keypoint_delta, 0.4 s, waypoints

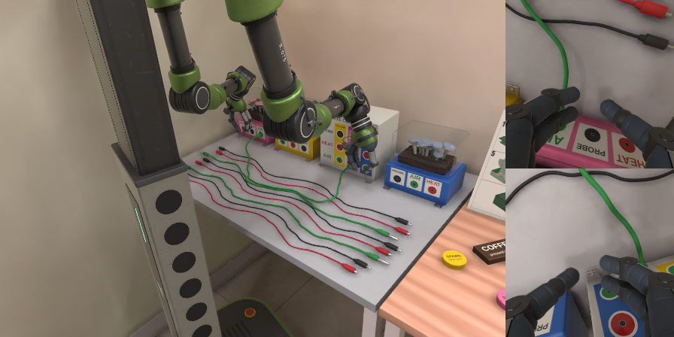R 298 617 1045, 1 99 13, -55 -11 83, 21, tips 0 -19 146, 12 19 146, -12 18 147. L -105 616 1446, 11 99 -1, -81 10 58, 21, tips 0 20 146, 12 -19 146, -12 -19 147. Base. Camera 701, -5 49 87, 100 10 0

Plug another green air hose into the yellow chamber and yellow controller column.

R497495408493501482532500505t500500499i500500500m500500500 L438495472481501490504502527t500500500i500500500m500500499 B500500500
